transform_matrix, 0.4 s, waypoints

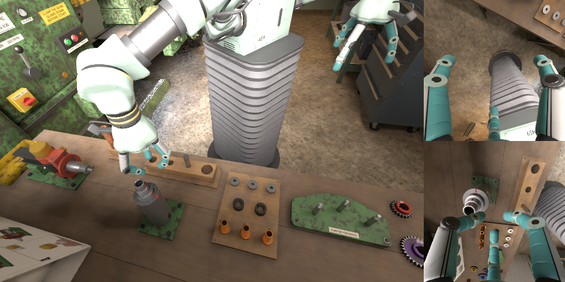R 303 -655 243, 0 -1 -100, -25 97 -1, 38, tips 0 -26 146, 24 14 146, -23 13 146. L 449 -59 359, 0 0 -100, 0 -100 0, 142, tips 0 82 147, 71 -41 147, -71 -41 147. Base. Camera 647 -687 641, -56 36 -75, 61 78 -8
right matrix: -0.968 -0.251 0.004 0.303 -0.251 0.968 -0.010 -0.655 -0.001 -0.011 -1.000 0.243; gripper: 0.038; thumb: 0.000 -0.026 0.146; index: 0.024 0.014 0.146; middle: -0.023 0.013 0.146
left matrix: 1.000 0.000 -0.001 0.449 0.000 -1.000 0.001 -0.059 -0.001 -0.001 -1.000 0.359; gripper: 0.142; thumb: 0.000 0.082 0.147; index: 0.071 -0.041 0.147; middle: -0.071 -0.041 0.147
base: 0.000 0.000 0.000

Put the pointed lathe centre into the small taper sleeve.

right matrix: -0.968 -0.251 0.000 0.247 -0.251 0.968 0.000 -0.537 0.000 0.000 -1.000 0.146; thumb: 0.000 -0.027 0.146; index: 0.023 0.014 0.147
left matrix: 1.000 0.000 -0.002 0.449 0.000 -1.000 0.001 -0.060 -0.002 -0.001 -1.000 0.359
